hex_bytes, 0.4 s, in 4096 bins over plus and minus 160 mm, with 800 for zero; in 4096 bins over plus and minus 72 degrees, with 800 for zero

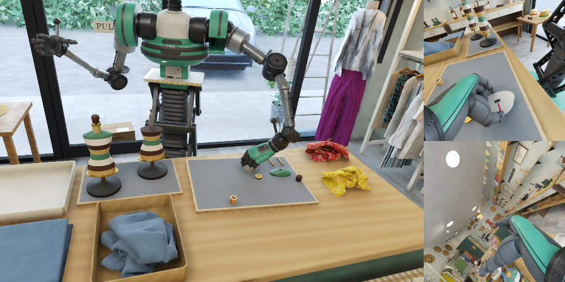R -529 221 1078, 79 -17 -58, -61 -22 -76, 96, tips 15 -12 123, 21 106 124, 4 106 125, -13 107 122, -28 104 102. L 209 665 1046, -15 92 37, 93 0 36, 29, tips 15 -15 124, 15 -74 126, 7 -43 68, -10 -40 61, -21 -40 55. Base. Camera 697, 3 48 88, 100 -7 0

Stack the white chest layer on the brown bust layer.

8008008008008008000008008008008008008008008008008008008008008008008427F67598038007FADB88008008008008008008007F97DB8027F37DF7F88037E7800800800
